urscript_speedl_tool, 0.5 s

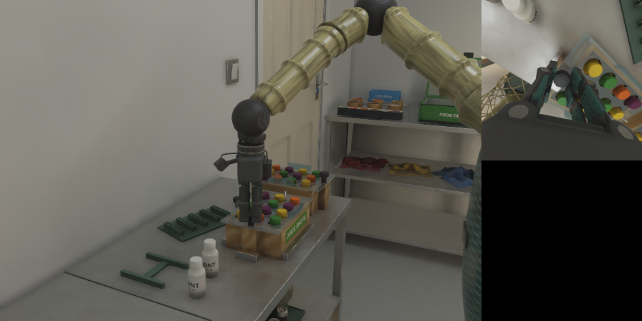R 19 460 1046, 0 100 0, 11 0 99, 27. Base. Camera 1399, 0 30 95, 100 1 0

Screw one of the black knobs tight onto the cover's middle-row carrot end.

speedl(in_tool([0.000, -0.001, 0.000, 0.01, -0.01, 0.72]), a=5)
rq_move(211)
set_base([0.000, 0.000, 0.000])
